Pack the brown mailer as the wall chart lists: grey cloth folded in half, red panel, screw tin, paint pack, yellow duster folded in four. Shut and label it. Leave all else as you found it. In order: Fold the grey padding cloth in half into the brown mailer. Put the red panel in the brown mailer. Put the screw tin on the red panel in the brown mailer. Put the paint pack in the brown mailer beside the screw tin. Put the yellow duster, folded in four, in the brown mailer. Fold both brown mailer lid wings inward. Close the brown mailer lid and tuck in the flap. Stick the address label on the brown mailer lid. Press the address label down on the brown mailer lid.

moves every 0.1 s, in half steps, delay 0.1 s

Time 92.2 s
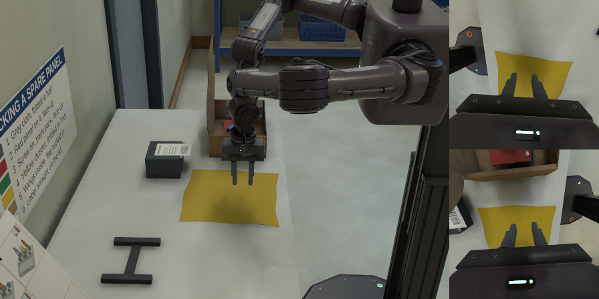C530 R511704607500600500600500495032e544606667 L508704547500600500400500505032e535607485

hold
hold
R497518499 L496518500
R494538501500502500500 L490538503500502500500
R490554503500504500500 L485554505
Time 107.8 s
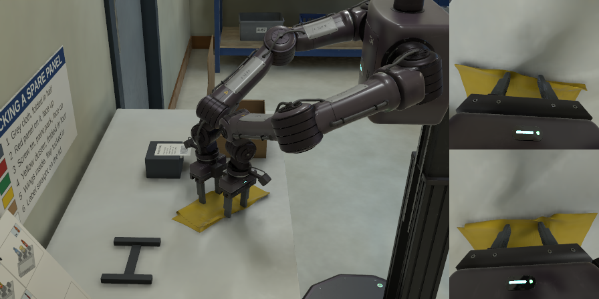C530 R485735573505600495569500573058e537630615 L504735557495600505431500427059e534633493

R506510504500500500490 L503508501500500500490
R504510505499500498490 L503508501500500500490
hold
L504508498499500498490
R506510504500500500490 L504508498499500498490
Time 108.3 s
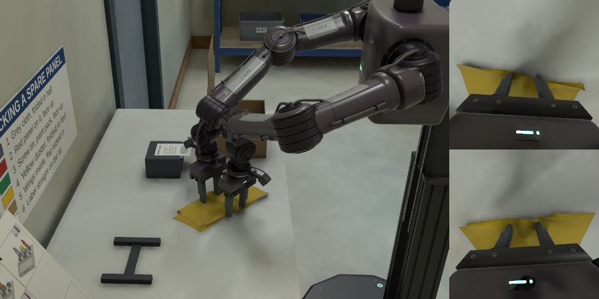C530 R485735573505600495569500573049e537630614 L504735557495600505432500427049e534633493

R506510504500500500490 L504508498500500500490
R506510504499500498490 L504508498500500500490
R506510504499500498490 L504508498499500498490
R505510502500500500490 L504508498497500499490
R505510502500500500490 L504508498497502499490
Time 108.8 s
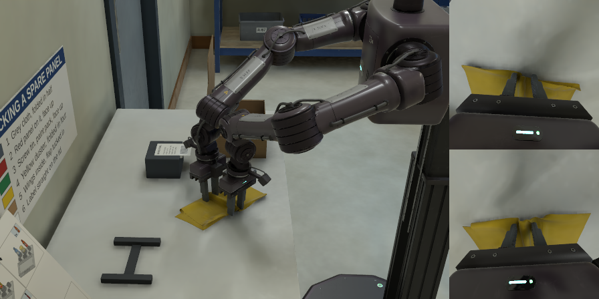C530 R485735573505600495568500573024e537630615 L504735557495600506432500427028e534633493

R506510504499500498490 L504508498499502498490
R506510504499500498490 L504508498500500500490
R506510504499500498493 L504508498500500500490
R506510504499500498493 L504508498499500498493
L504508498499500498494
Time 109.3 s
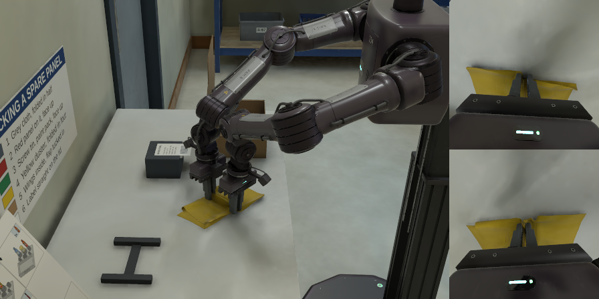C530 R485735573505600495568500573007e537630615 L503735557495600506431500427010e534633493

L504508498499500498495
L504508498499500498495
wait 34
R506488504 L504488498
R506464504 L504464498
R504438503 L503438501e496466491
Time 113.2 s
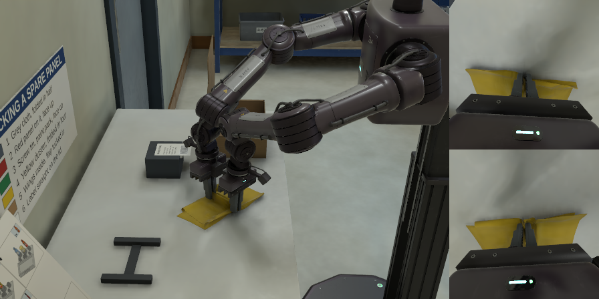C530 R485732573505600495568500573006e536627617 L503732557495600505431501427004e534632491

R505420502 L505420502e496460491
R506408504 L505408502e498456487
R506404504500502500490 L503404501e497448493
R506406508501506502500 L500406504499506503490e492430502
R507412514500512504500 L495412509498512505500
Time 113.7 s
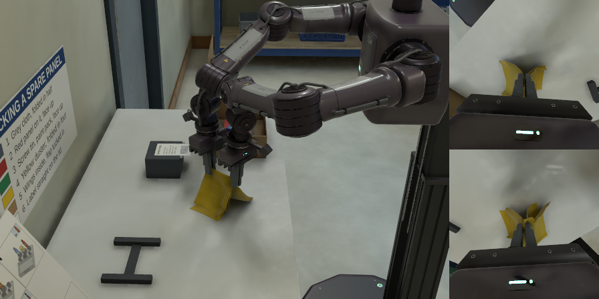C530 R486707574504600495570501572006e534611626 L503707557494600506430500429004e534617488

R510424526495524509500 L491424518495524509500e495414522
R513438536493534512500 L486438527493534512500e494416534
R515446544492542515500 L482444531493542517500e496446533
R516450546493544517500 L482450531493544517500e498464528
R516452543493544517500 L481452529494544519500
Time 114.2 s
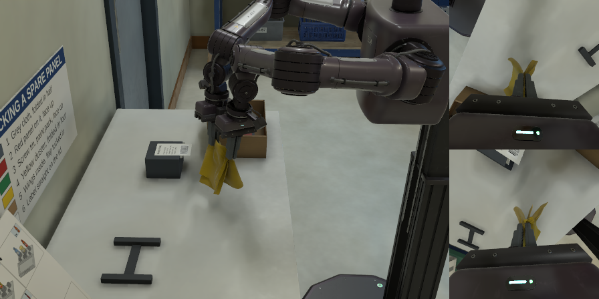C530 R488691582491599491587512548005e536603644 L500691563485599504413488451004e533601493

R516452543493546517500 L481452529494546519500
R516452546493546517500 L482450531492546520500
R516454546494544516500 L482452531493544517500
R513460540495538513500e523476533 L484460528494538514500
R510466531496532511500e519468522 L488468521495530513500
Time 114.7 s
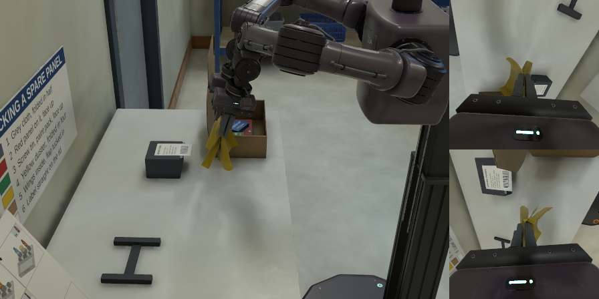C530 R492678595471595493595530508005e544599663 L494678571470595507405471492004e534592498

R508478516497520508500e512480512 L493480512497520508500
R505490506500510504500 L497490504500510504500
L500496500
R502498499
hold
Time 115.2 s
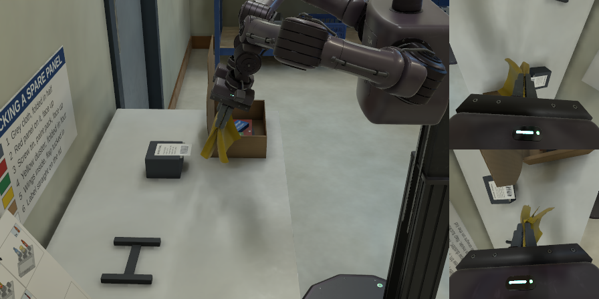C530 R493674598466594496594534495005e547595667 L492674574466594509406466505004e535590499

hold
hold
hold
L503500496
hold
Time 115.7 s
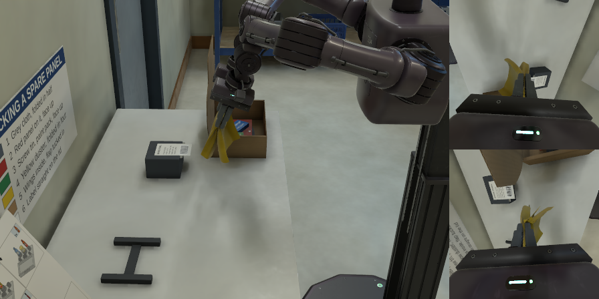C530 R494674598466594496594534495005e547595667 L492674574466594509406466505004e535590499

hold
hold
hold
R504498498
B500499500
